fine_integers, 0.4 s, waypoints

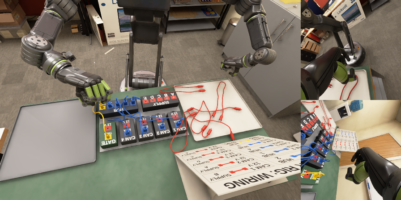R 713 -89 240, 55 30 -78, -9 95 31, 11, tips 17 29 106, 17 66 108, 6 44 74, -10 40 66, -21 39 60. L 314 507 56, 0 1 -100, 81 59 0, 15, tips 17 -26 107, 17 -69 108, 6 -43 74, -10 -40 66, -22 -39 60. Base. Camera 940 67 625, -57 1 -82, -5 100 5
71275,-8878,23952,37,25118,4319,1118,1729,2853,10622,1737,6587,10773,606,4354,7371,-990,4011,6582,-2107,3938,5968,31421,50687,5553,-14227,-27944,-55,1546,1670,-2569,10687,1698,-6898,10769,632,-4332,7420,-1012,-3988,6575,-2174,-3880,5992,0,0,0

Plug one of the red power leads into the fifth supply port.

71350,-8718,23930,33,25137,4317,1132,1724,2870,10620,1731,6581,10756,574,4391,7325,-995,4012,6575,-2079,3939,5985,31816,50830,5551,-13713,-28288,1,1440,1721,-2715,10638,1748,-6698,10719,633,-4334,7432,-1017,-3987,6563,-2149,-3875,5999,-3,-4,0
